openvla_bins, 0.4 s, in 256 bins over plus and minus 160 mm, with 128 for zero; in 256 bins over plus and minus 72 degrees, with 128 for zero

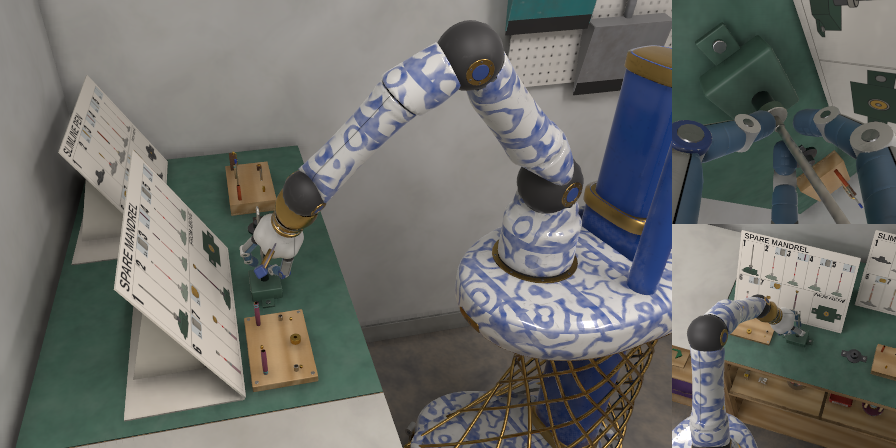R -140 72 1190, -36 49 79, -59 -78 21, 16, tips 0 -16 145, 14 8 146, -14 9 147. Camera 797, -2 -83 -56

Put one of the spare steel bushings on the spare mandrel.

138 115 107 128 128 128 35 128 128 128 128 128 128 127 128 128
